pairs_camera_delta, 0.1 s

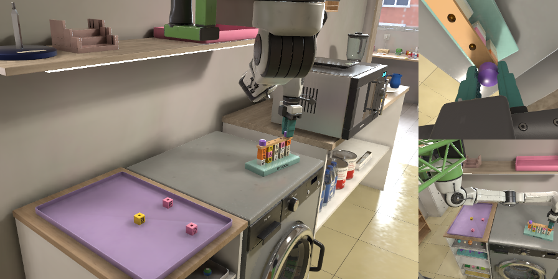R 320 -28 1511, -3 93 36, -34 -35 87, 26. Base. Camera 624, 3 -93 -35

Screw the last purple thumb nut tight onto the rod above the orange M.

position x=+0 y=-1 z=+0 rotation rx=-0.1 ry=+1.9 rz=+0.7 grip=-10 | base forward=+0 left=+0 turn_left=+0.0
